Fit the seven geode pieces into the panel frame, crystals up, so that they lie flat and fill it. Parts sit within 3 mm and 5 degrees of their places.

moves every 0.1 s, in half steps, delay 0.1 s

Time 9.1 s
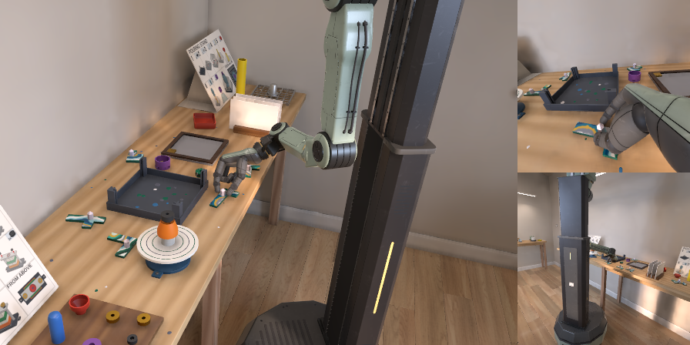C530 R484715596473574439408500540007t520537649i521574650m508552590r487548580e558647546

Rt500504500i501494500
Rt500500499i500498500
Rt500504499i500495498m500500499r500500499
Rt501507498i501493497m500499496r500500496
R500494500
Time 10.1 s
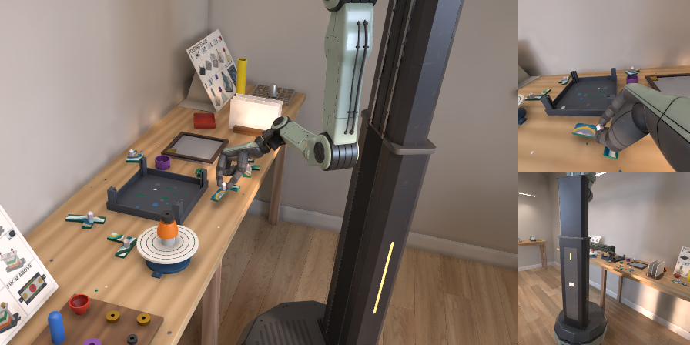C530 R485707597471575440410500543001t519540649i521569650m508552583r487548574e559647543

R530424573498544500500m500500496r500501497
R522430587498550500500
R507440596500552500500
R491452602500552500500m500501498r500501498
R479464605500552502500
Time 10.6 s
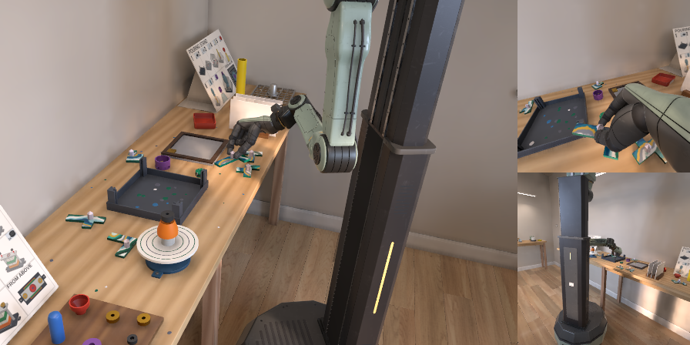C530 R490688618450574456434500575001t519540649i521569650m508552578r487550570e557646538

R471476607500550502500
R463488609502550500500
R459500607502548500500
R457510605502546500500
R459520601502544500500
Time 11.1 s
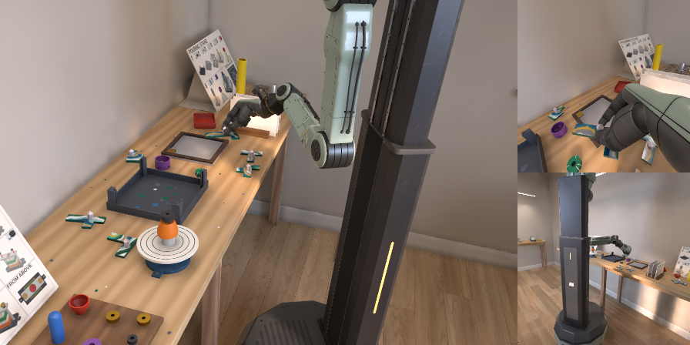C530 R481683648435574483475501597002t519540648i521569650m508553577r487551568e556648548

R463530597502542500500
R467538593502540500500
R472544583504536500500
R478548575502532498500
R484546562502526498500
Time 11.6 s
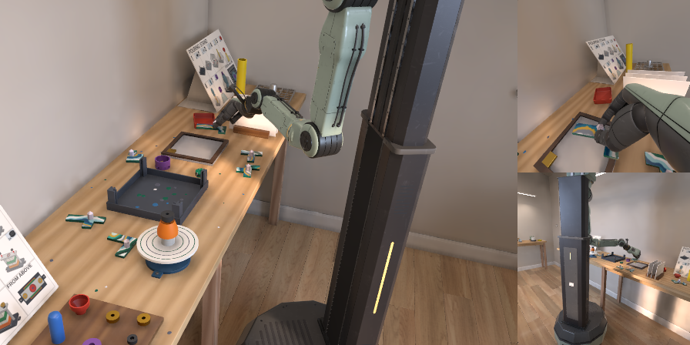C530 R472692676432573508512501599002t519540648i521569650m508553577r487551568e550648564

R489540550502520498500
R493532534502516498500
R495522522502510500500
R498512512500506500500
hold
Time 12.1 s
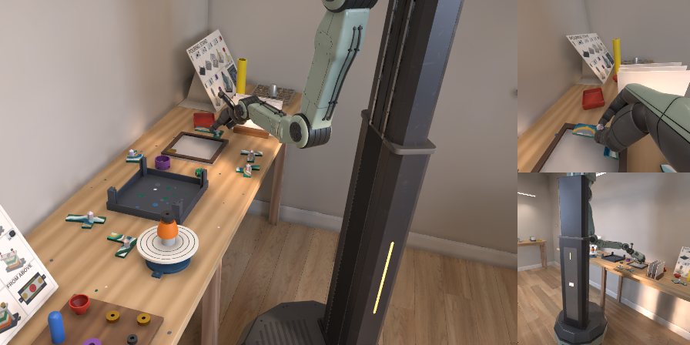C530 R469702688435573520529500596002t519540648i521569650m508553577r487551568e544646574

R500500500
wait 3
R500500500
hold
hold
R500504500
R500510500
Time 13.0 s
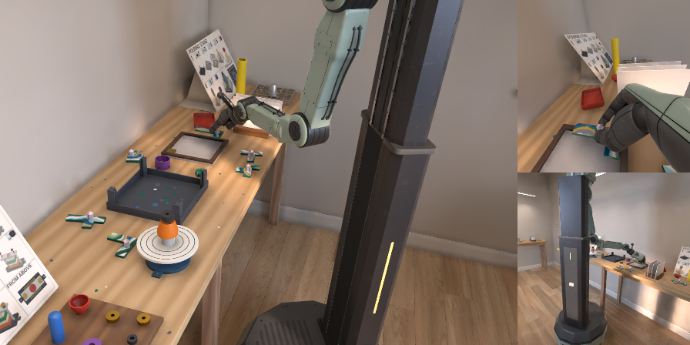C530 R469702689436574520530500595002t519540648i521569650m508553577r487551568e543646575

R500520500498500500500
R500526500
R500526500
R500522500
R500518500
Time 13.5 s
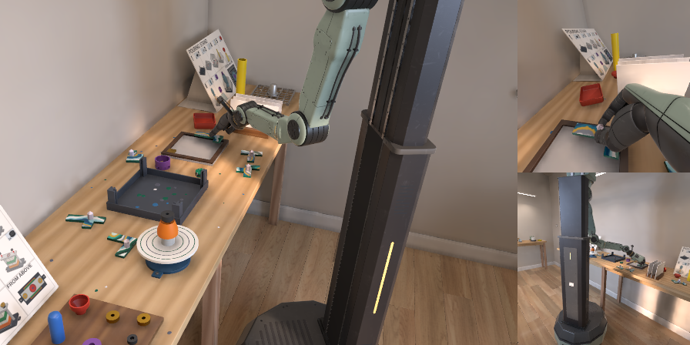C530 R469708689436574520530501595002t519540648i521569650m508553577r487551568e542646576

R500514498
R502510498
R502506500
R502504502
R502504502
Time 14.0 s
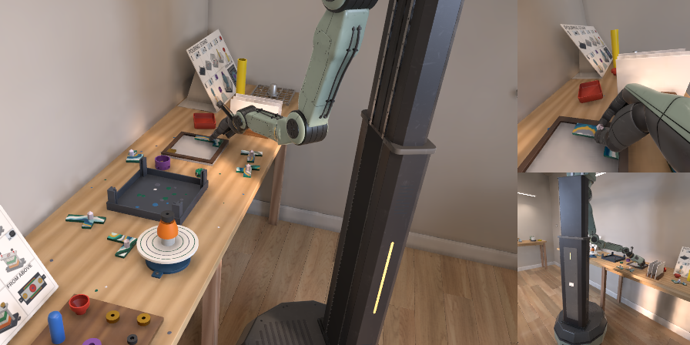C530 R469712689436574520530501595002t519540648i521569650m508553577r487551568e542646577

R502504500
R500504500
R500502500
hold
hold
hold
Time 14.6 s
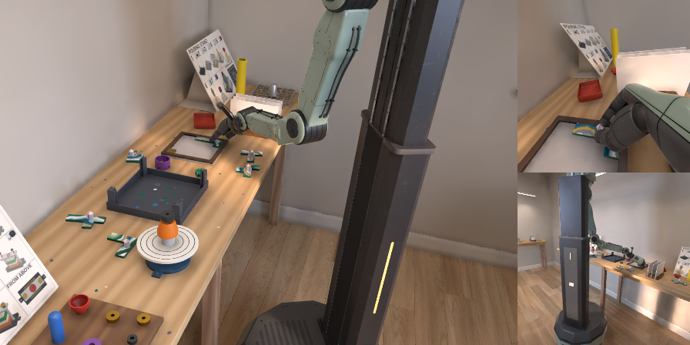C530 R469713689436574520530501595003t520540649i522570651m508553577r487551568e541645578

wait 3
Rt501504499i501497499
Rt499500500i500500501
Rt500499500i500501500
Rt500499500
Rt500499500i500501499
Rt500499500
Rt500495500i499505500m500500501r500500501
Rt500495500i499507500m500498504r500498505
Rm500499508r500498507
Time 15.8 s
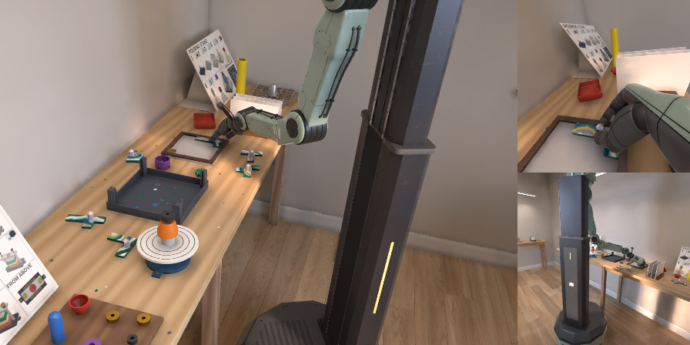C530 R469713689436574520530501595006t519537649i521572650m508553577r487551568e541646578

Rt500499500m500500505r500498508
Rt500501500m500500503r500500506
Rm500500503r500500504
Ri500499500
Rm500500503r500500501
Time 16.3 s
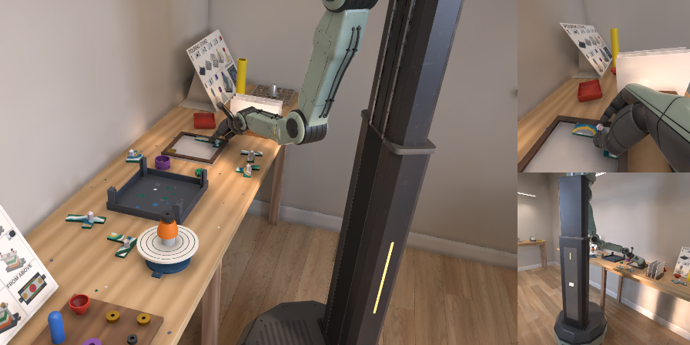C530 R469713689436574520530501595011t519534649i521579650m508552585r487548579e541645578

Rm500500503
R500492500
R500480500m500501502
R498468494500498500500m500501502
R496460486500494500500
R489450466500486498500
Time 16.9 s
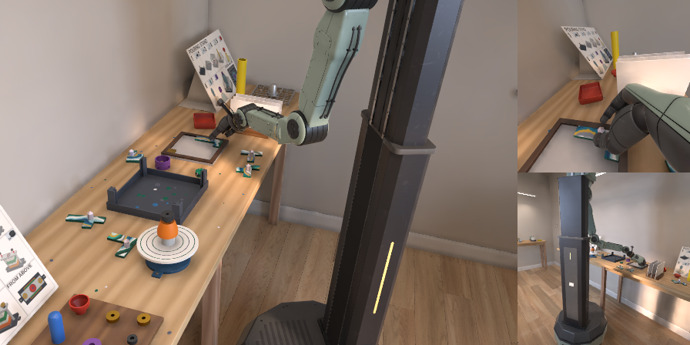C530 R469709689436574519530501595011t519534649i521578650m508552589r487548579e542646576

R476440439500472498500
R468440423500462496500
R464446423500456496500
R468456429498452498500
R474466439498450498500
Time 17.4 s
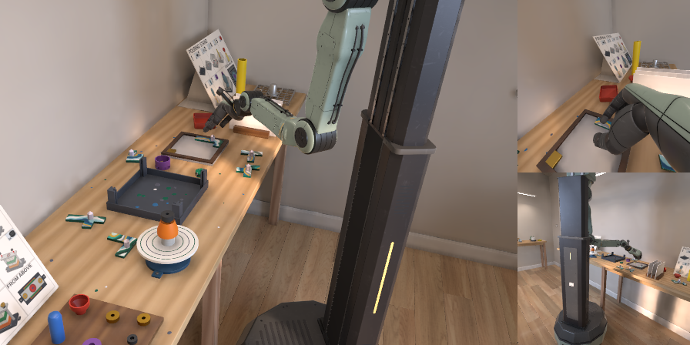C530 R463694672435576502504500600011t519535649i521578650m508553590r487548579e547648567

R481474451500450498500
R489480458500448498500
R495486464500448498500
R501492468500446498500
R509500474500446498500
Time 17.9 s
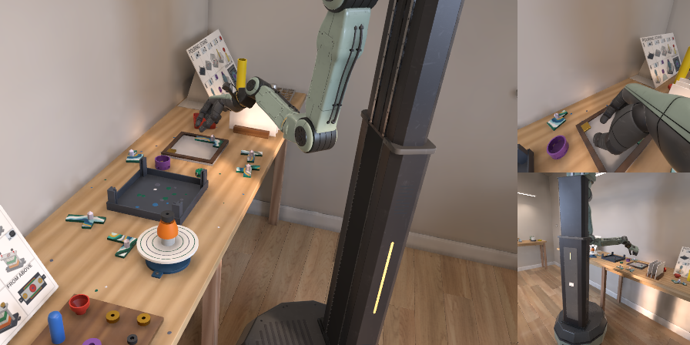C530 R459687657444578474458500591011t519535649i521578650m508553590r487548579e547647570

R515504480500448498500
R517506480500448498500
R520510483500446498500
R526514485500446498500
R528514487500448498500
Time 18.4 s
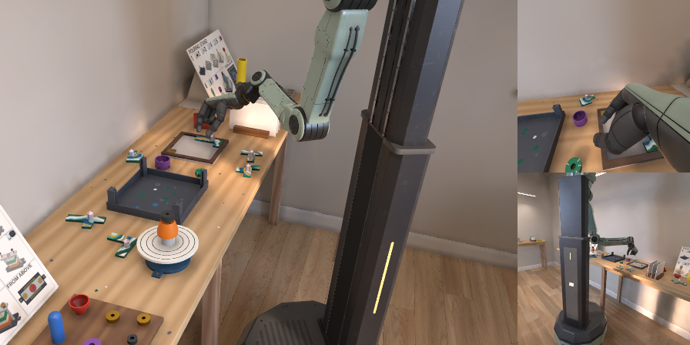C530 R464688649465580451419500559011t519535649i521578650m508553590r487548579e543645583

R530516489500448498500
R532520489502446500500
R534522489502446500500
R536522489500448498500
R536522489500450498500
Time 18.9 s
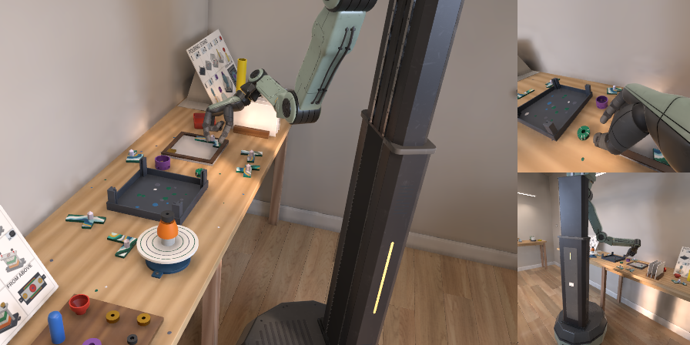C530 R473693645492581442401499512011t519535649i521578650m508553590r487548579e538638599

R534524489502452498500
R530524489502458498500
R524520489502466500500
R516514492502474500500
R510510494500484498500
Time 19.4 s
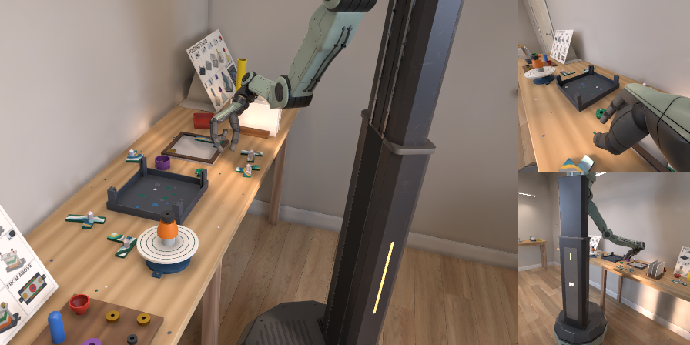C530 R483700642516582445404500471011t519535649i521578650m508553590r487548579e533631610

R504506496500492498500
hold
hold
hold
hold
hold
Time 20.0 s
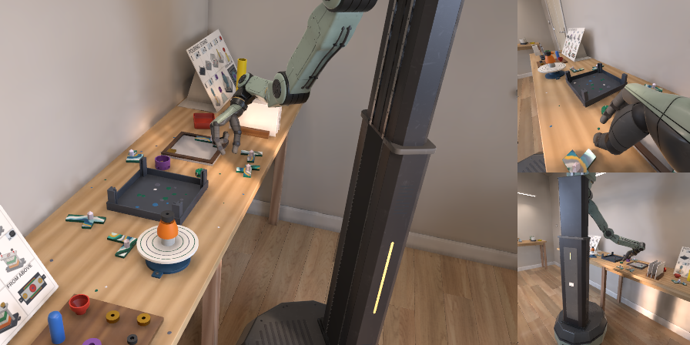C530 R485701641521582447407500464011t519535649i521578650m508553590r487548579e531630612

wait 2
R500496500
R500482500e500482500
R500466500e500464500
R500458500e500458500
R502462498e500460500
R500474498e500468502
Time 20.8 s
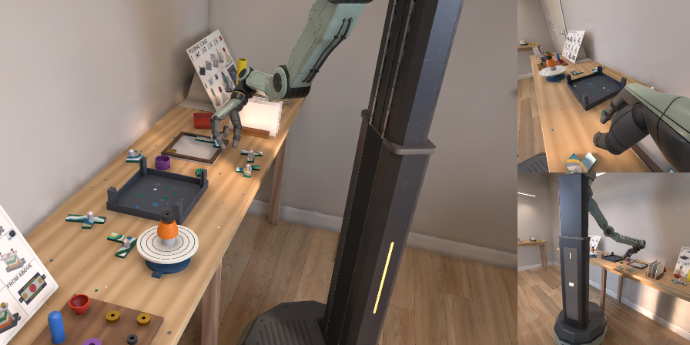C530 R485695641521582447407500464011t519535649i521578650m508553590r487548579e531624611

hold
R500498500
hold
hold
R506500506502500502500
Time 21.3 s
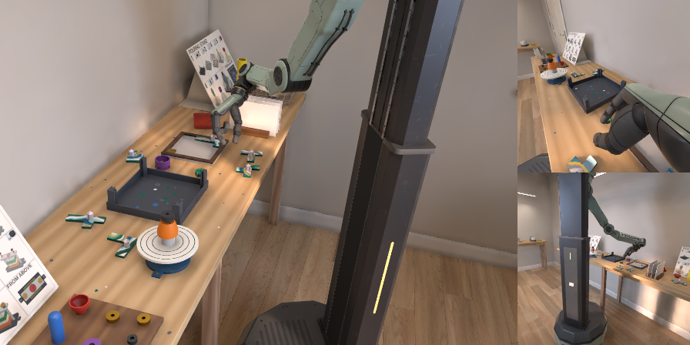C530 R485691641521582447407500464011t519535649i521578650m508553590r487548579e531620612

R514504514504498502500
R523510521508496504500
R533518525510496504500
R545524529512494504500
R547524533512492506500
